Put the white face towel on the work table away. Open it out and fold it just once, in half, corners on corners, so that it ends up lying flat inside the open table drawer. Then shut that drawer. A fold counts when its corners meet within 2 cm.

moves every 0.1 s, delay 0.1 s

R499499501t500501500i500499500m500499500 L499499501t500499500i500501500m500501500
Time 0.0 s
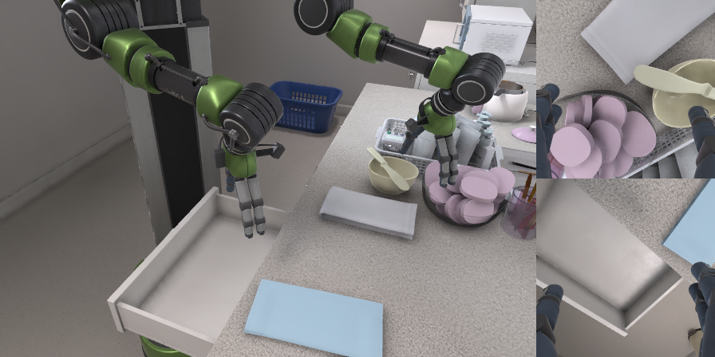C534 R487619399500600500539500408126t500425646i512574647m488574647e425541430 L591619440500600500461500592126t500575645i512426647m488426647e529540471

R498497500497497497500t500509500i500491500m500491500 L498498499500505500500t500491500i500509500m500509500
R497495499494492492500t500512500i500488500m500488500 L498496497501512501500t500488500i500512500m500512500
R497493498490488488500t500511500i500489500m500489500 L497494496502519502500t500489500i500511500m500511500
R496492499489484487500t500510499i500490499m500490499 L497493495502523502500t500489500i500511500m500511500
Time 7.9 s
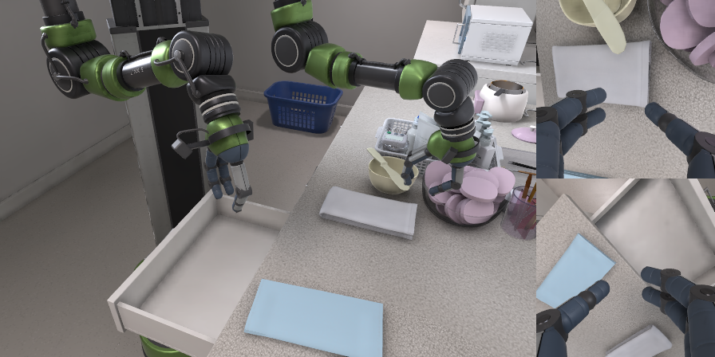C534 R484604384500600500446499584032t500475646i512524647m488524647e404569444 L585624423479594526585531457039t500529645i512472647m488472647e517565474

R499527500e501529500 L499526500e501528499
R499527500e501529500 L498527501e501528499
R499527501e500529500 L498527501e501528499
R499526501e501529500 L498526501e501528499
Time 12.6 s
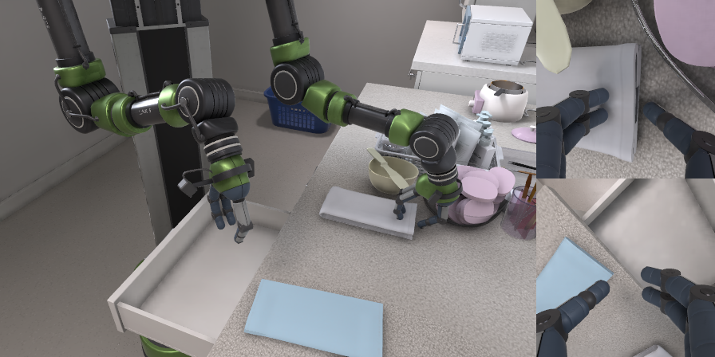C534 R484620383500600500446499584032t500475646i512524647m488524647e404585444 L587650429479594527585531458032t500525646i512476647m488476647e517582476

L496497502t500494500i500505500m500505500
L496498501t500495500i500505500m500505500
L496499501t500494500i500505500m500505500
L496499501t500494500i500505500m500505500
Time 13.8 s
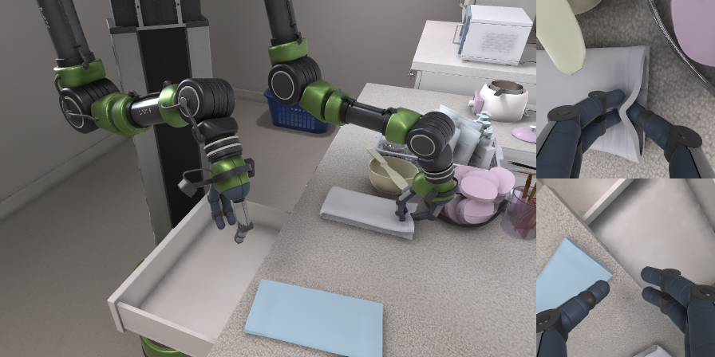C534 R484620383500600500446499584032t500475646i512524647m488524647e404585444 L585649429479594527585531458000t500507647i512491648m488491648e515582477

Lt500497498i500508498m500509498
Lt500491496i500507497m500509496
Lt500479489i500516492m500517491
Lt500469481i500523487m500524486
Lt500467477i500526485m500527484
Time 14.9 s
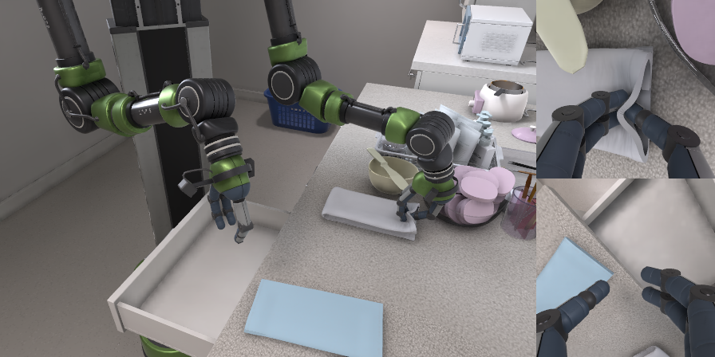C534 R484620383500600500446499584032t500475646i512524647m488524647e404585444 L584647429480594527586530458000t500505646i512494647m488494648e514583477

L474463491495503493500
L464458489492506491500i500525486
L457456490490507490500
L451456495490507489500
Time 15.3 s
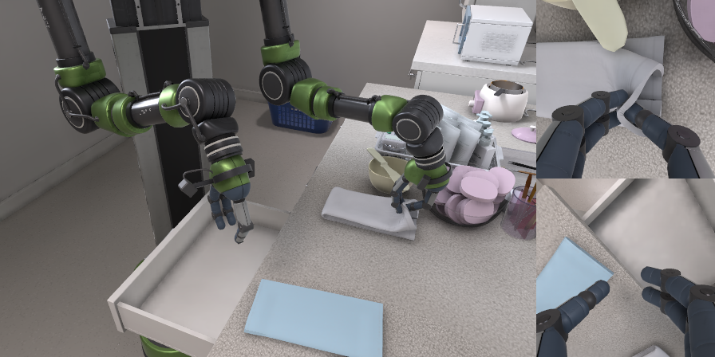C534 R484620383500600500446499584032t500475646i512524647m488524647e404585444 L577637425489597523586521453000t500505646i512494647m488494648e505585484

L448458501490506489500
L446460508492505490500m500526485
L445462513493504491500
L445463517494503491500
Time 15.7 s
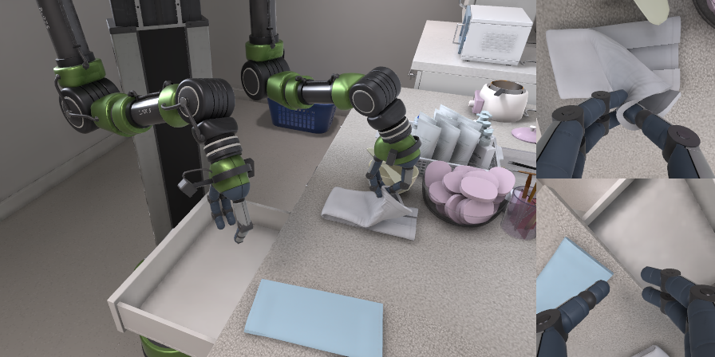C534 R484620383500600500446499584032t500475646i512524647m488524647e404585444 L561624425502599513584506447000t500505646i512494647m488494648e494586497

L444464519495503491500
L444466520495504490500
L443468520495506489500t500469479
L442470520495509488500
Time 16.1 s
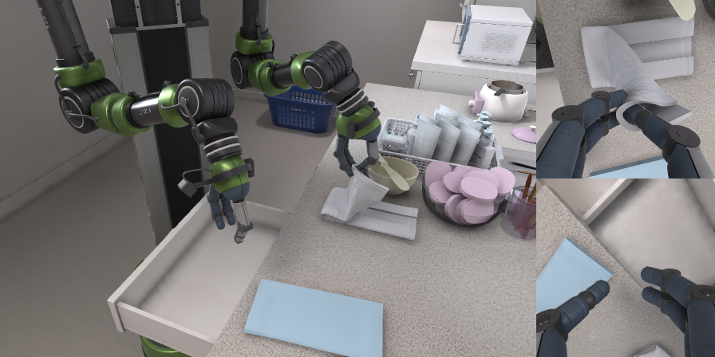C534 R484620383500600501446499584032t500475646i512524647m488524647e404585444 L544613430513599507582494443000t500505646i512494647m488494647e488583514

L442473520495511486500
L442475520496513485500
L444478520497515484500
L446481519497516484500
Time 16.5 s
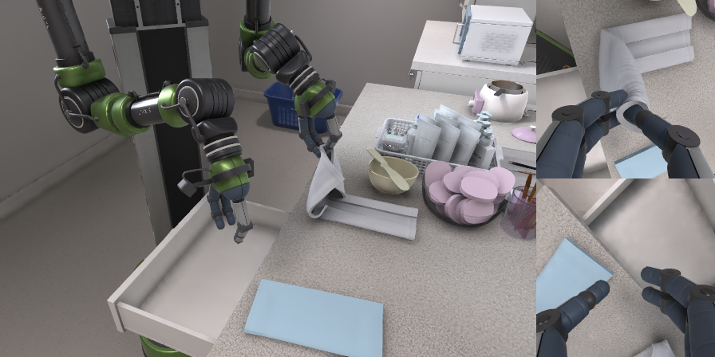C534 R484620383500600501446499584032t500475646i512524647m488524647e404585444 L526604436528596500573479435000t500505646i512494647m488494647e497578531

L448484518498517484500
L449485517498518485500
L450486516499519486500
L450486516500520488500
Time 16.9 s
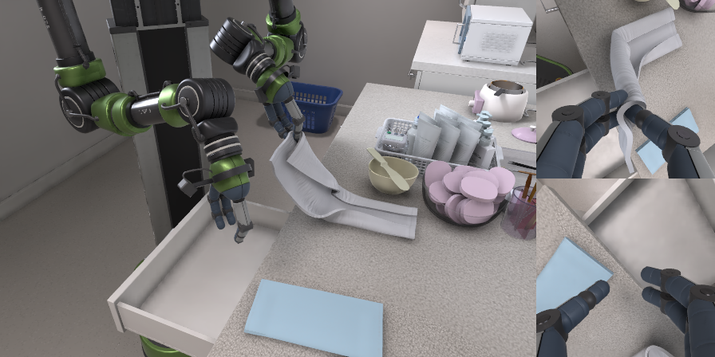C534 R484620383500600500446499584032t500475646i512524647m488524647e404585444 L510599441544589491555466424000t500505646i512494647m488494647e521575530

L450487517501520490500
L451488517501520491500
L453488517501519492500
L458490515501517494500
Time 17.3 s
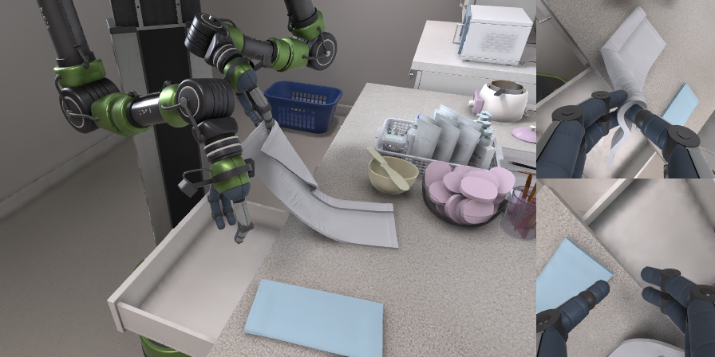C534 R484620383500600500446499584032t500475646i512524647m488524647e404585444 L496595445551584481533460414000t500505646i512494647m488494647e532576514

L467494512501514498500
L479506507502507503500
L491519503502500508500
L499533499502494512500
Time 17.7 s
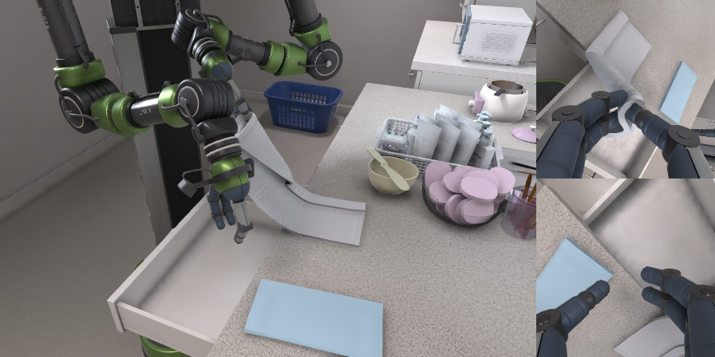C534 R484620383500600500446499584032t500475646i512524647m488524647e404585444 L486594448549583475520461410000t500505646i512494647m488494647e533577507

L503542497502491515500
L504549496503489518500
L504552496504488519500
L504554496504487520500
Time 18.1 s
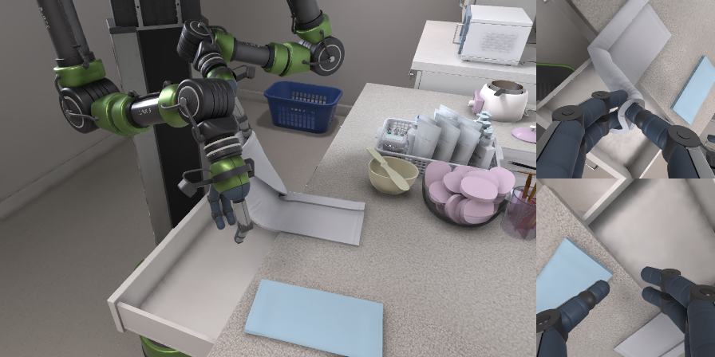C534 R484620383500600501446499584032t500475646i512524647m488524647e404585444 L487607447537591481534467412000t500505646i512494647m488494647e534575516

L504555496505486520500
L505555496505486519500
L505556496506486519500
L504559495506487518500
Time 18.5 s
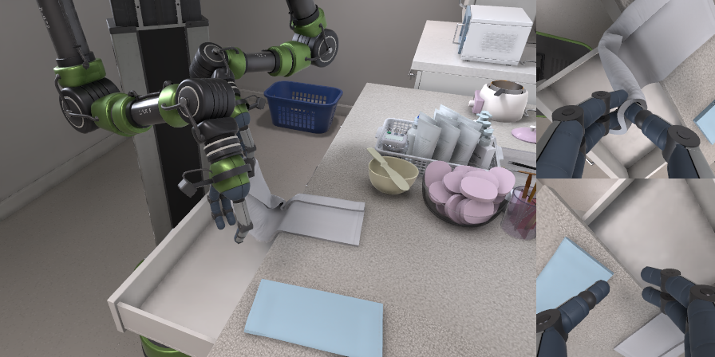C534 R484620383500600501446499584032t500475646i512524647m488524647e404585444 L488622446522597489550479416000t500505646i512494647m488494647e530574524

L503562495506488516500
L501564495505491513500
L499565495504494510500
L498563496503497507500
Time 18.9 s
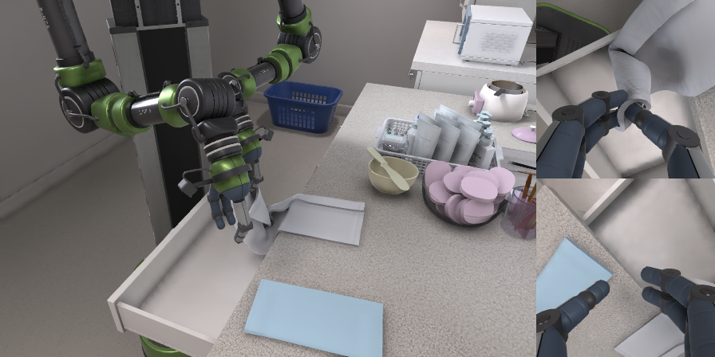C534 R484620383500600500446499584032t500475646i512524647m488524647e404585444 L489644444504600498564496423000t500505646i512494647m488494647e518575531

L496559496501500504500
L496552497500502502500
L496542498
L497527499
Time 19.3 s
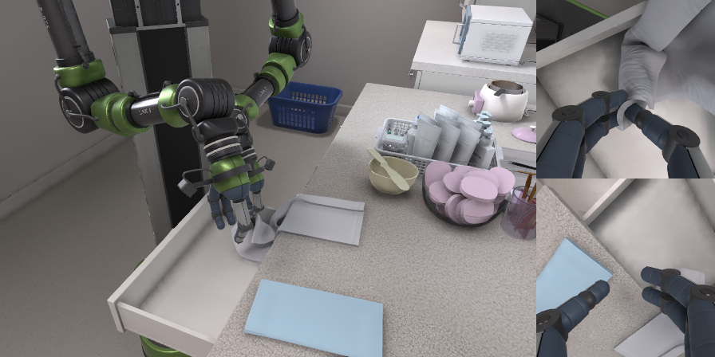C534 R484620383500600500446499584032t500475646i512524647m488524647e404585444 L488662443500600500564500423000t500505646i512494647m488494647e514578527

L498514500500501500500
hold
hold
hold
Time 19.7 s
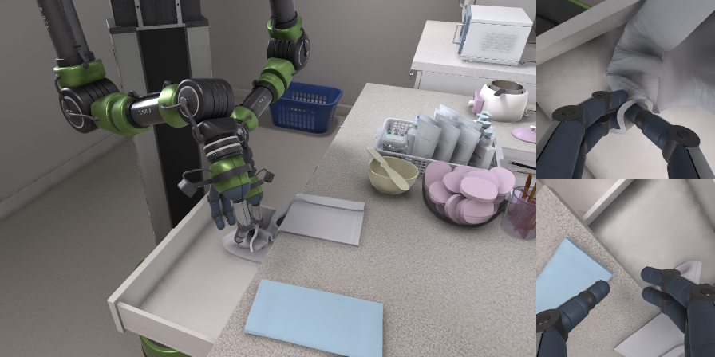C534 R484620383500600500446499584032t500475646i512524647m488524647e404585444 L487667442500600500564500423000t500505646i512494647m488494647e513578526

hold
hold
hold
L500500500
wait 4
L500499501t500473483i500521489m500522488
Lt500491493i500506495m500507495
Lt500512499i500488499m500489499
Lt500519500i500483500m500484499
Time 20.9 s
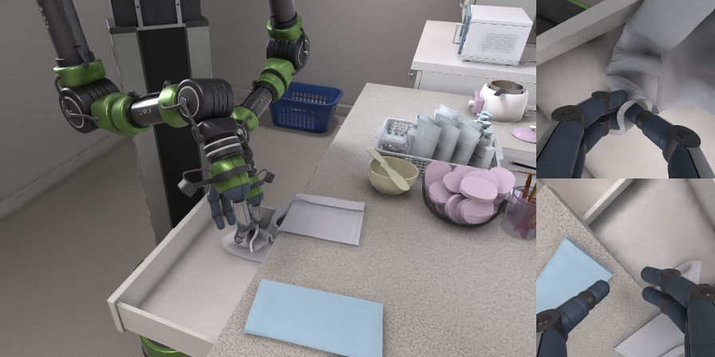C534 R484620383500600500446499584032t500475646i512524647m488524647e404585444 L488668442500600500563500423000t500507644i512492646m488492646e513578526

Lt500522501i500481501m500481500
Lt500513501i500489501m500488501
Lt500505500i500496500
Lm500499500
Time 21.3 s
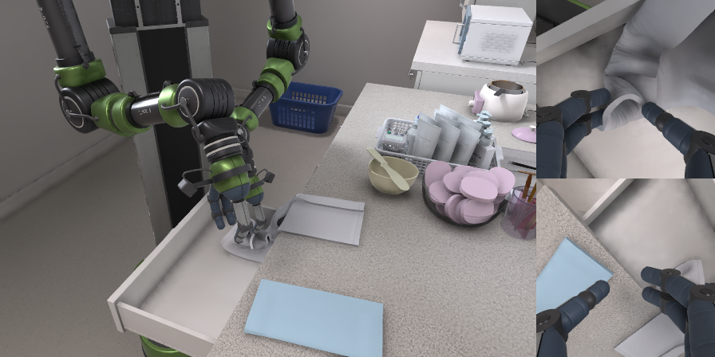C534 R484620383500600500446499584032t500475646i512524647m488524647e404585444 L488668442500600500563500423032t500525645i512476646m488476646e513578526

Lt500499500
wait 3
L501494500
L503485499499499500500
L507472497499497501500
L509461496498496502500
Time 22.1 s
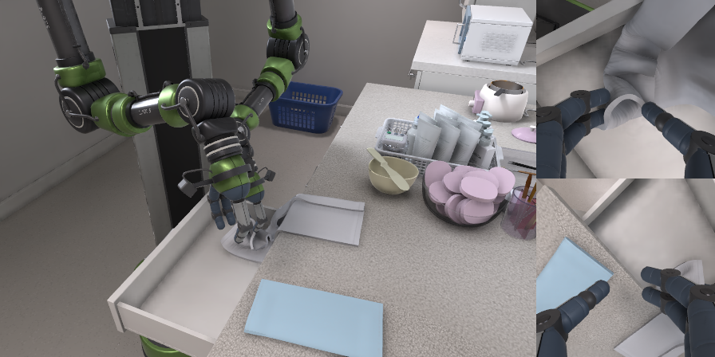C534 R484620383500600500446499584032t500475646i512524647m488524647e404585444 L489664442499600500564500423032t500525645i512476646m488476646e513578528

R505501504500499500500 L513450495498496502500
R517505510500497500500 L517441494498495502500
R530509517500495500500 L525439491498493503500
R541513522500493500500 L537444488497490505500
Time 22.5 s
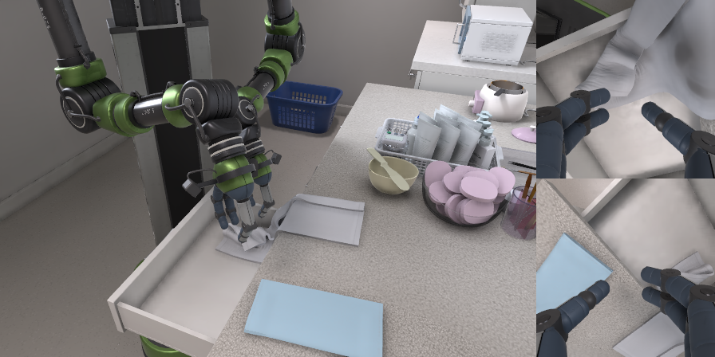C534 R488621386499600501444499583032t500475646i512524647m488524647e406585443 L494647440496600498568501427032t500525645i512476646m488476646e509575535

R548515526500491500500 L548458485497488507500
R552516528500491500500 L557475483497487508500
R554516529500490500500 L563488481497486509500
R555517530501490500500 L568497480497485510500
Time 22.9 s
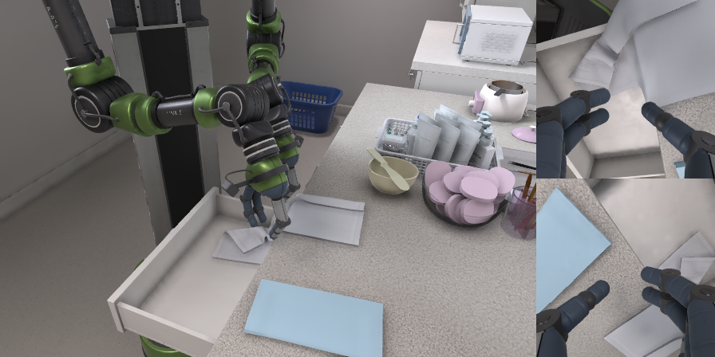C534 R503626394499600500436499577032t500475646i512524647m488524647e415583441 L509637435488599494577505437032t500525645i512476646m488476646e490576535

R557518531501490500500 L572501482496484510500
R558519532501490499500 L574502487495483509500
R558518532500490499500 L572503495494482508500
R557518532500490499500 L566503506492481506500
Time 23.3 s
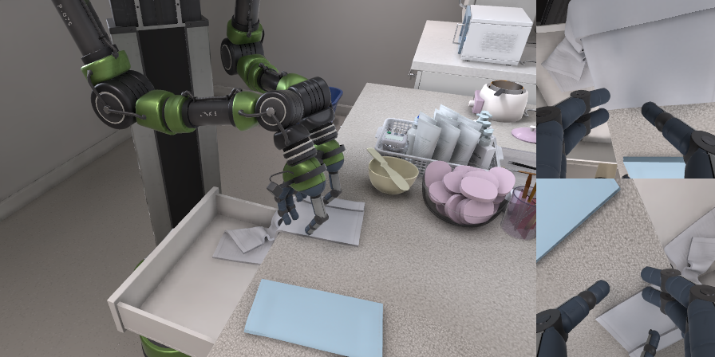C534 R521632403498600501428498570032t500475646i512524647m488524647e427579440 L531638430479597486586512451032t500525645i512476646m488476646e480581518

R555516530500490500500 L556503514491481504500
R550515528500491500500 L545503518490482502500
R544513525501492499500 L533502517492485500500
R536511521501493499500 L520501511
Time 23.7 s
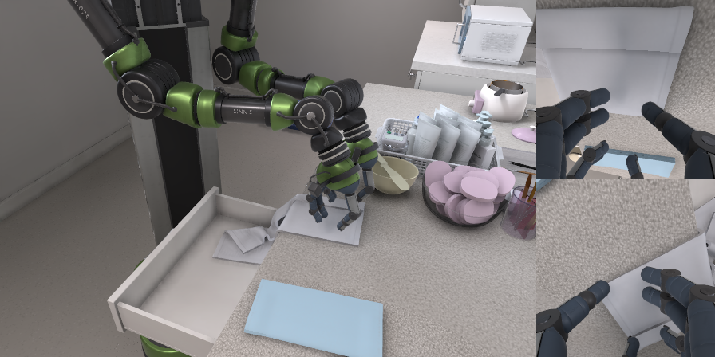C534 R538637412498600501422498562032t500475646i512524647m488524647e441573441 L547639434478594473594512467032t500525645i512476646m488476646e476582510

R527508516
R517504510500497499500
L500499501
R502500502
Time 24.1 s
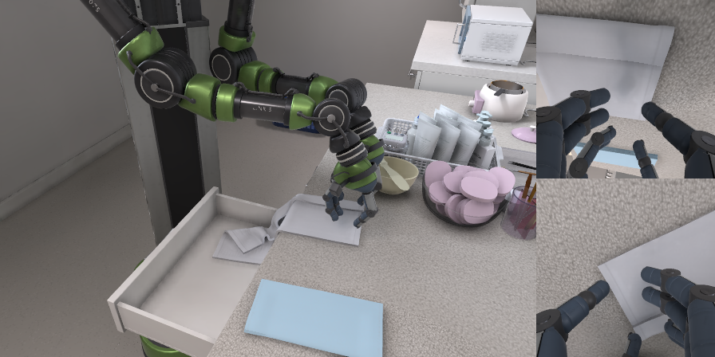C534 R545640416498600501419498559032t500475646i512524647m488524647e448569441 L550639435480593470595511470032t500525645i512476646m488476646e475582509

L499499501
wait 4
R499499500
hold
hold
R499508500 L499508500
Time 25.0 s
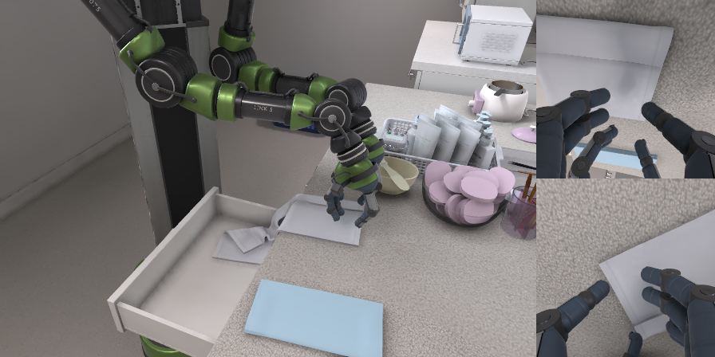C534 R545640416498600501419498558032t500475646i512524647m488524647e448568441 L550639435480593470595510470032t500525645i512476646m488476646e475582509

R498517501 L500517500
R498523501 L500524500
R498524501 L500524500
R498522501 L500521501
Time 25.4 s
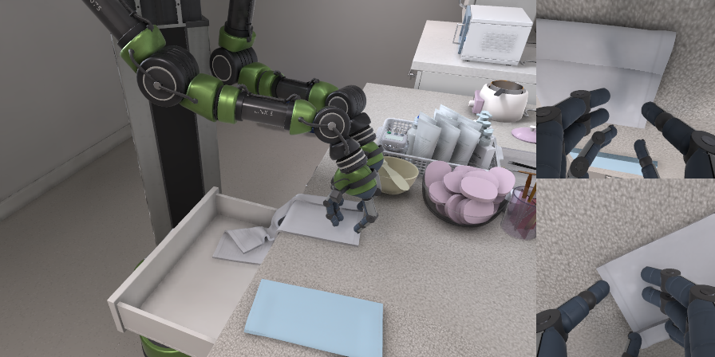C534 R545646416498600501419498558032t500475646i512524647m488524647e450567441 L550645435480593470595511470032t500525645i512476646m488476646e476582509

R498519501 L499518501
R499514500 L499515501
R499510500 L499511500
R499507500
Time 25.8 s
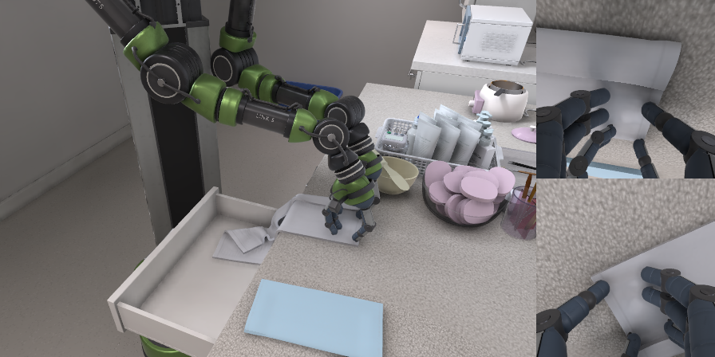C534 R545651416498600501419498558032t500475646i512524647m488524647e452566440 L550651435480593470595511470032t500525645i512476646m488476646e476583508

L499503500
hold
hold
hold
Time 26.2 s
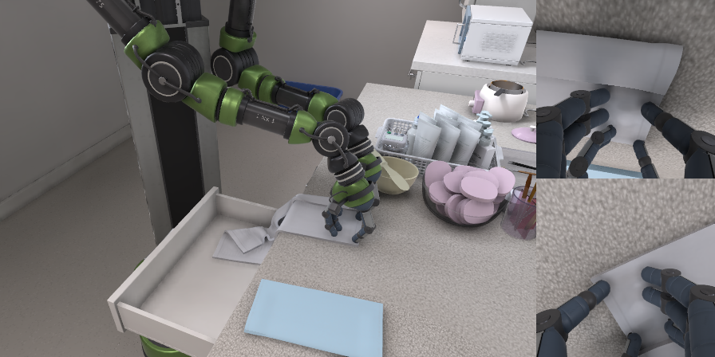C534 R545652416499600501419498558032t500475645i512524647m488524647e452565440 L550651435481593470595510470032t500524645i512476646m488476646e476583508

Rt500504500i500496500m500496500 L499501502
Rt500505500i500495500m500495500 L499500504502499499500
R498502501i500495500m500495500 L500500508504498498500
Rt500505500i500495500m500495500 L501500512507496497500t500501500
Rt500505500i500495500m500495500 L503500517509493496500
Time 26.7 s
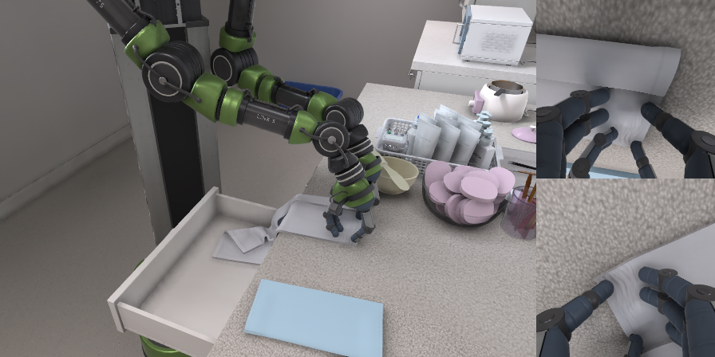C534 R546652416499600501419498558023t500480645i512521647m488520647e452565440 L551651436483595473596509472032t500525645i512476646m488476646e476582509

Rt500504500i500495500m500494500 L504500520511491495500t500501500
Rt500504500i500494500m500494500 L505500523513489494500t500501501
Rt500504501i500494500m500494500 L506501525514488494500
Rt500504501i500494500m500494500 L507501525513487495500
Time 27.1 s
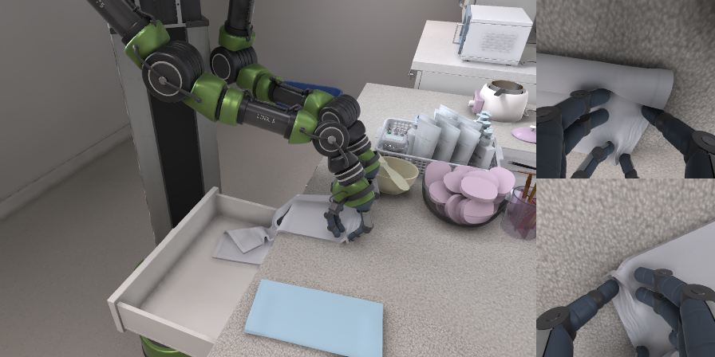C534 R545652417499600501419498558013t500486645i512516647m488516647e452565440 L553651443490598483598507483032t500525645i512476646m488476646e476582511

Rt500504500i500494499m500494499 L507501525513487495500t500502501
Rt500505500i500494500m500493500 L506501524512487496500
Rt500505500i500494500 L506501522511487497500
R498502499t500505500i500495500m500494500 L505501519509487498500
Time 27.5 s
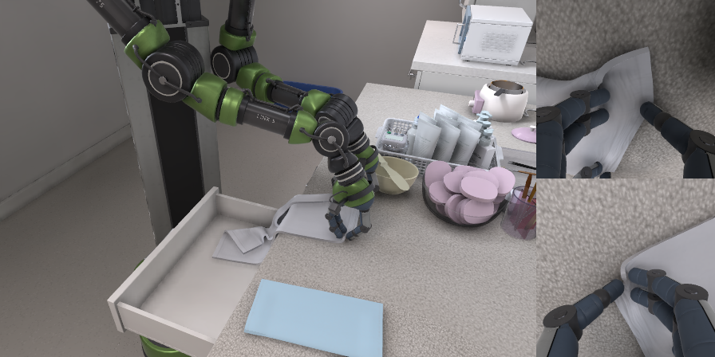C534 R546651417499600501419498558002t500491646i512510647m488511648e452565440 L555651450496600494600504497031t500524646i512476646m488476646e476582511

Rt500506500i500494500m500499499 L505501516506489499500t500503500
Rt500506500i500494500 L503500510504492499500t500502500i500501501
Rt500506497i500494498m500493498 L501500506t500500499
Rt500517490i500484493m500483494 L500500503t500499499
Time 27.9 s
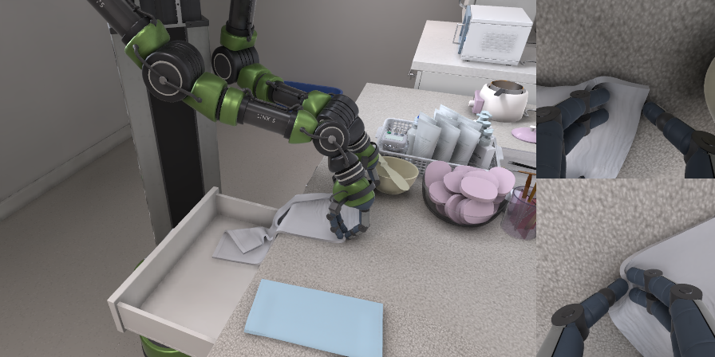C534 R546651417499600501419498558000t500495647i512510648m488510647e452565440 L556652454498600499600503507034t500526646i512476647m488476646e477582511

Rt500526482i500476487m500475489 Lt500499500i500501500
Rt500528480i500473485m500476487 Lt500499500
Rt500526483i500474486
Rt500522485m500481489 Lm500501501
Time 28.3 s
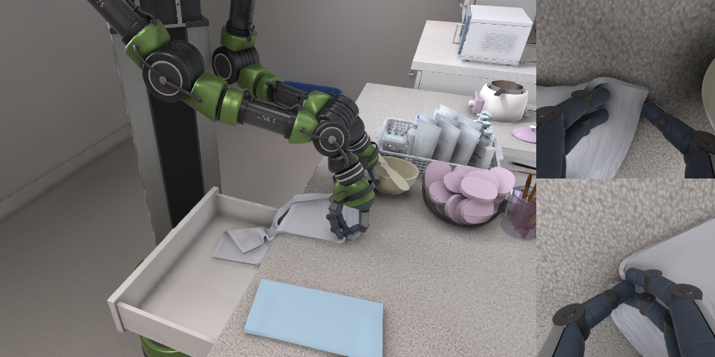C534 R546652416498600501419498558000t500502642i512508647m488501645e452565440 L556652454497600500600503508032t500525645i512476647m488476647e477582511

hold
R498501500t500519487i500476487m500484490 Li500501499
R498498500500498500500t500505495i500489493m500496496 L499498500
R498495500501497500500t500484502i500506498m500514501 L499497500
R497490501501496500500t500475504i500515500m500522502 L498496501500499500500
R496485503501494500500t500473505i500519501m500522503 L497496501500497500500m500501499
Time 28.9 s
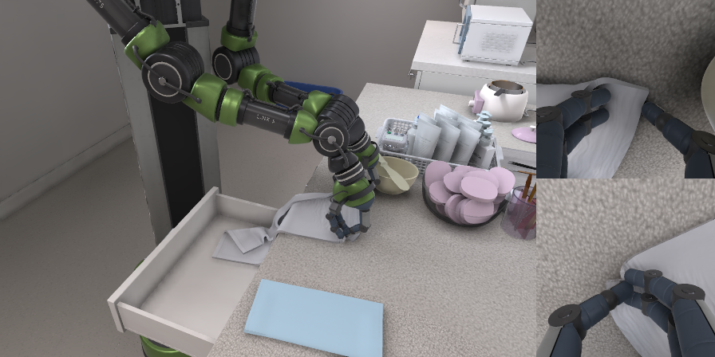C534 R545651416498600502418498557004t500490643i512512645m488511645e451566440 L556651454497600500600503508032t500525645i512477646m488476647e477582511

R495483506501492499500t500484502i500512501m500514501 L494496502500493500500i500499500m500500499
R496484506502490499500m500505500 L492497502500490500500
R496487506502490499500t500499500m500501500 L491499502500488499500
R497491505502490499500 L491500502500487499500
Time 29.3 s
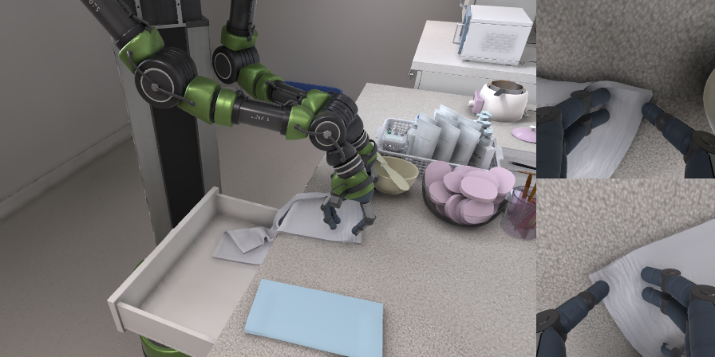C534 R544646418499600503413497549033t500474645i512524646m488524646e447569440 L554650455497600500599503517032t500525645i512476646m488476646e477582512

R497494504 L492500502500487500500
R498496503501495500500 L493500502500489500500
L495501501
R499498501 L497503501
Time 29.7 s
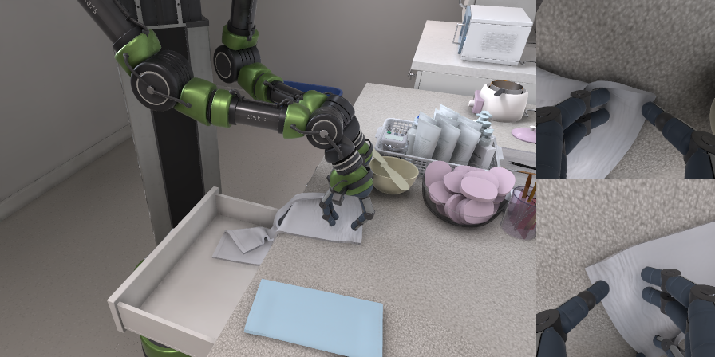C534 R544645419499600504410497543033t500474645i512524646m488524646e446570440 L552651455498600499596502529032t500525645i512476646m488476646e478582513

L498504500
hold
hold
hold
Lt500495500i500504500m500504500
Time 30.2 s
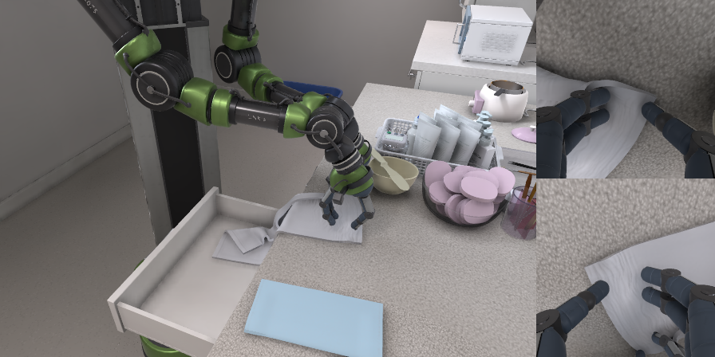C534 R544644419498600505409497542033t500474645i512524646m488524646e446570440 L552652455498600499595502530032t500525645i512476646m488476646e478582513

hold
L498502501i500504500m500504500
Lt500495500i500504500m500504500
L498502501t500495500i500504500m500504500
Li500504500m500504500
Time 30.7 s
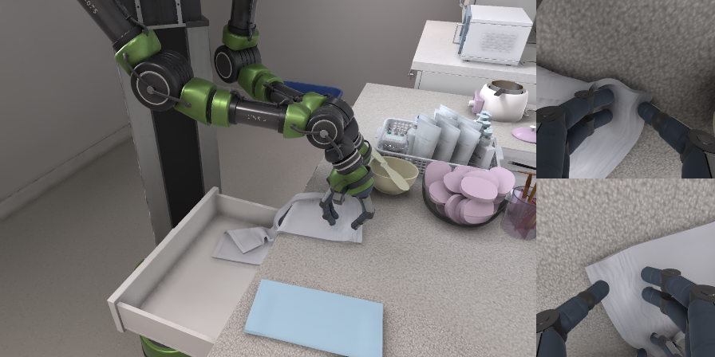C534 R544644419498600505409497542033t500474645i512524646m488524646e446570440 L552652455498600499595502530022t500520645i512481646m488481646e478582513

Lt500495500i500504500m500504500
Lt500495500i500504500m500504500
Li500504500m500504500
Lt500495500i500504500m500505500
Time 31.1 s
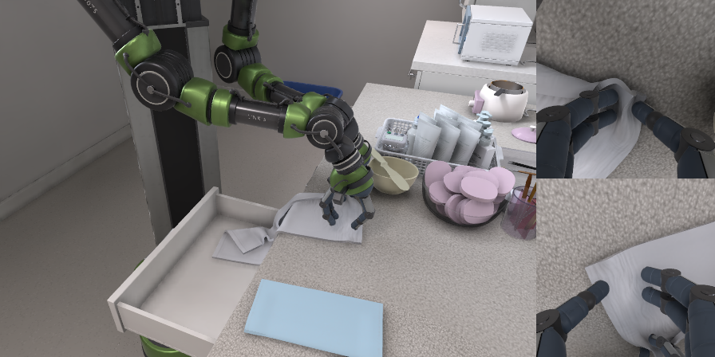C534 R544644419498600505409497542033t500474645i512524646m488524646e446570440 L552652455498600499595502530012t500514645i512485646m488485646e478582513

Lt500495500i500504500m500505500
Li500504500m500505500
Lt500495500i500505500m500505500
Lt500495500i500505500m500505500
L499502501t500495500i500505500m500506500
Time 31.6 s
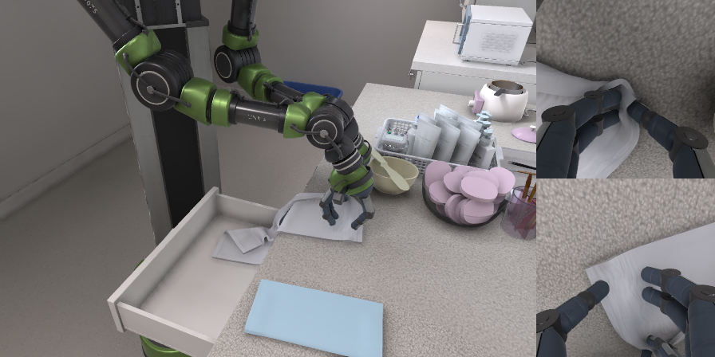C534 R544644419499600505409497542033t500474645i512524646m488524646e446570440 L552651455498600499595502530003t500509646i512488647m488489648e478582513

Lt500500499i500506499m500507499
Lt500497499i500502499m500503499
Lt500488495i500509496m500510496
Lt500477488i500517492m500518491
Lt500469480i500525487m500526486
hold
Lm500525487
L499502501t500472482
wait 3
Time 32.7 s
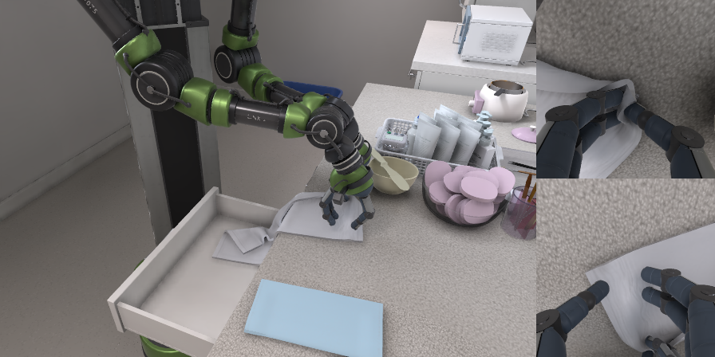C534 R544644419499600505409497542033t500474645i512524646m488524646e446570440 L552652455498600499595502530000t500506645i512490647m488491647e478582512

R500502499
R503508497499499500500
R506513495498498500500
R505517495
R504516496
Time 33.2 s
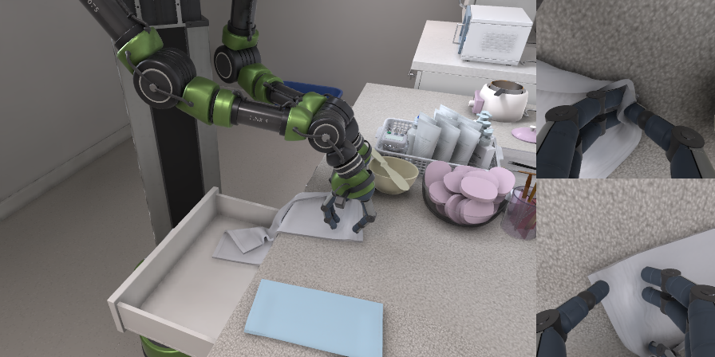C534 R545648418498600503409497541033t500474645i512524646m488524646e449568440 L552652455498600499595502530000t500506645i512490647m488491647e478582512

R501514498
R500510500
hold
hold
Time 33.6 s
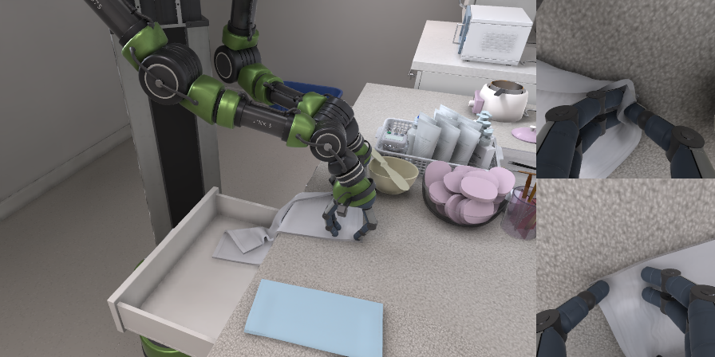C534 R546651417498600503409497541032t500475645i512524646m488524646e451566439 L552652455498600499595502530000t500506645i512490647m488491647e478582512

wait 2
R499502500t500502500i500498500m500498500
Rt500504500i500495500m500496500
R498503501t500504500
R498503501t500504500i500495500m500495500
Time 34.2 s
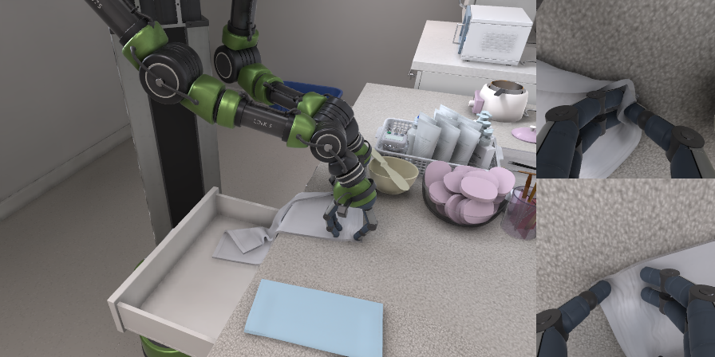C534 R546652417499600503409498541027t500477645i512522646m488521646e451566439 L552652455498600499595502530000t500506645i512490647m488491647e478582512

Rt500504500i500495500m500495500
Rt500504500i500495500
Rt500504500i500495500m500495500
Rt500504500i500495500m500495500
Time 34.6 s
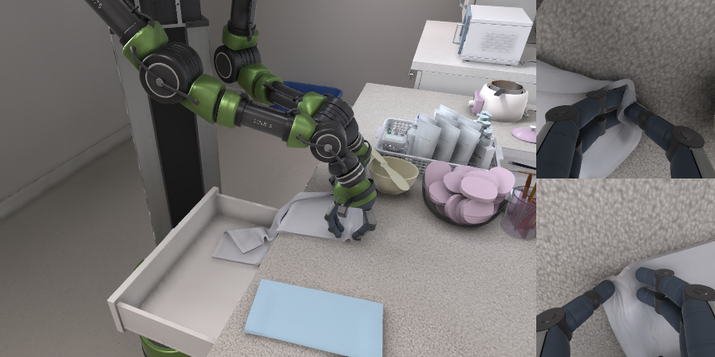C534 R546652417499600503409498541019t500481645i512517647m488517647e452566439 L552652455498600499595502530000t500506645i512490647m488491647e478582512

Rt500504500i500495500m500495500
Rt500504500i500495500m500495500
Rt500504500i500495500m500495500
Rt500504500i500495500m500494500
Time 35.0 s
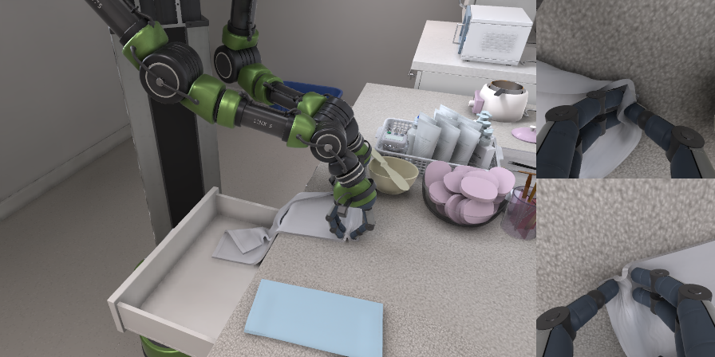C534 R546652417499600503409498541011t500485645i512513647m488513647e452566439 L552652455498600499595502530000t500506645i512490647m488491647e478582512

Rt500504501i500495500m500494500
Rt500504501i500495500m500494500
Rt500505500i500494500m500493499
Ri500494500m500492499
